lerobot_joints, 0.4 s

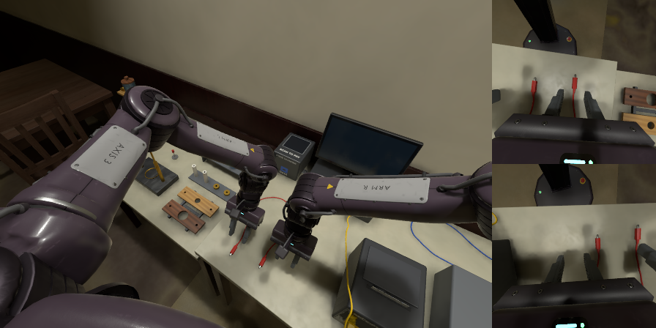R joints 93 -1 -129 85 -51 18 5, 395 20 73, -20 2 -98, 14 99 -1, 38. L joints 88 22 -128 80 -67 23 -42, 411 180 62, -40 6 -91, 15 99 0, 39. Torso joints 824. Base. Camera 131 33 735, 63 27 -73, 39 -92 0
{"right_j1.pos": 93.1, "right_j2.pos": -0.7, "right_j3.pos": -129.0, "right_j4.pos": 84.6, "right_j5.pos": -50.7, "right_j6.pos": 18.0, "right_j7.pos": 4.6, "right_grip.pos": 34, "left_j1.pos": 88.2, "left_j2.pos": 21.8, "left_j3.pos": -128.4, "left_j4.pos": 79.7, "left_j5.pos": -66.8, "left_j6.pos": 23.1, "left_j7.pos": -42.1, "left_grip.pos": 36, "t1.pos": 824.5, "forward.pos": 0.0, "left.pos": 0.0, "turn_left.pos": 0.0}

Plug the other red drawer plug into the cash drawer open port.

{"right_j1.pos": 93.3, "right_j2.pos": -0.7, "right_j3.pos": -128.9, "right_j4.pos": 84.7, "right_j5.pos": -50.7, "right_j6.pos": 18.0, "right_j7.pos": 4.7, "right_grip.pos": 34, "left_j1.pos": 83.9, "left_j2.pos": 22.7, "left_j3.pos": -127.6, "left_j4.pos": 79.1, "left_j5.pos": -65.3, "left_j6.pos": 19.4, "left_j7.pos": -42.0, "left_grip.pos": 30, "t1.pos": 823.3, "forward.pos": 0.1, "left.pos": 0.0, "turn_left.pos": 0.0}
